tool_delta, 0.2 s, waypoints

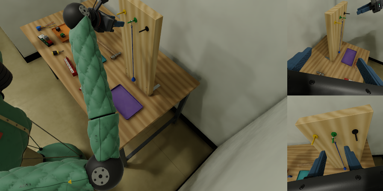R -101 474 670, 52 53 67, 78 3 -63, 44. L -407 423 961, 81 50 -32, -46 19 -87, 110. Camera 1843, 2 85 53, 100 -3 0

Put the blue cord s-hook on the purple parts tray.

R501484540489497504500 L500500501500500500500
